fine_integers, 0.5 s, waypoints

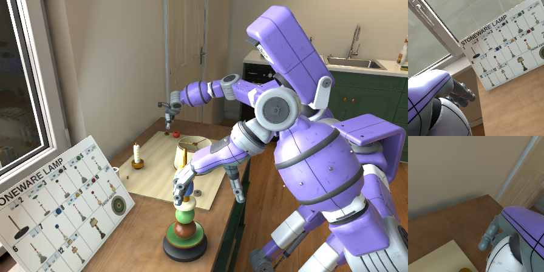R 352 -783 55, 17 -2 -99, -16 -99 0, 23, tips 17 21 106, 17 73 107, 6 43 74, -10 40 66. L 493 230 362, 0 0 -100, -91 42 0, 96, tips 15 12 123, 21 -106 124, 4 -106 125, -13 -107 122. Base. Camera 675 669 722, -31 -84 -44, -94 34 3
35207,-78310,5485,31090,-2485,2701,2261,1691,2052,10623,1666,7280,10730,622,4347,7443,-1001,4017,6618,49316,22951,36171,-16923,26465,-21,9600,1506,1202,12308,2107,-10567,12423,399,-10621,12530,-1252,-10690,12154,0,0,0

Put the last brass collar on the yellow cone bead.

35326,-78260,485,31004,-2616,2728,2307,1617,2053,10590,1661,7229,10738,623,4346,7473,-1003,4016,6626,49286,22971,36164,-16923,26468,-19,9600,1506,1202,12308,2107,-10567,12423,399,-10621,12530,-1252,-10690,12154,3,-2,-1
